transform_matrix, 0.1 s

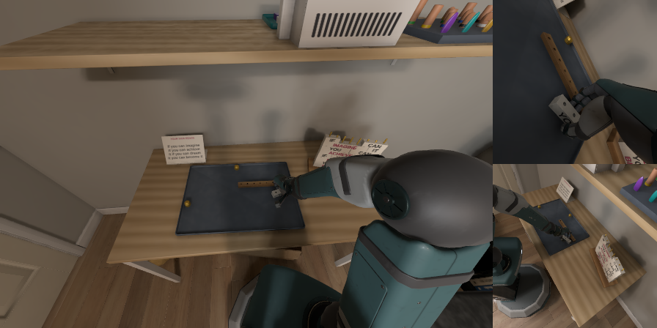R 450 236 784, 16 -15 -98, 68 73 0, 34, tips 15 22 124, 24 71 125, 6 71 125. Base. Head 26 49. Camera 11 207 1437, 60 28 -75, 43 -90 0
matrix: -0.714 0.681 0.162 0.450 0.665 0.732 -0.149 0.236 -0.220 0.001 -0.976 0.784; gripper: 0.034; thumb: 0.015 0.022 0.124; index: 0.024 0.071 0.125; middle: 0.006 0.071 0.125
base: 0.000 0.000 0.000
head: 0.445 0.848

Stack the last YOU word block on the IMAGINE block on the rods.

matrix: -0.715 0.680 0.161 0.450 0.664 0.733 -0.146 0.236 -0.218 0.002 -0.976 0.784; gripper: 0.028; thumb: 0.015 0.027 0.124; index: 0.024 0.066 0.125; middle: 0.006 0.066 0.125
